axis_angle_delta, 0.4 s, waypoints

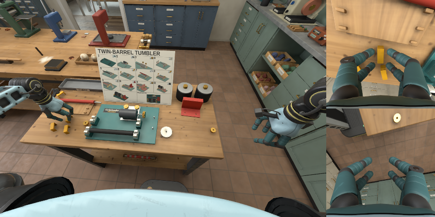R 326 -341 175, 0 0 -100, 98 -21 0, 35, tips 19 -26 131, 19 26 131, -19 26 131, -19 -26 131. L 421 555 41, 0 -1 -100, 19 -98 1, 25, tips 18 21 131, 19 -20 131, -19 -20 131, -19 21 131. Base. Camera 125 6 583, 58 4 -81, 8 -100 0

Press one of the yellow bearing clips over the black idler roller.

right position: 0.0 0.0 0.0; gripper: 3.5; thumb: 0.0 0.0 0.0; index: 0.0 0.0 0.0; middle: 0.0 0.0 0.0; ring: 0.0 0.0 0.0
left position: 0.0 0.0 -1.4; rotation: 0.48 -0.87 -0.05 0.2; gripper: 2.6; thumb: 0.0 0.0 0.0; index: 0.0 0.0 0.0; middle: 0.0 0.0 0.0; ring: 0.0 0.0 0.0
base: 0.0 0.0 0.0
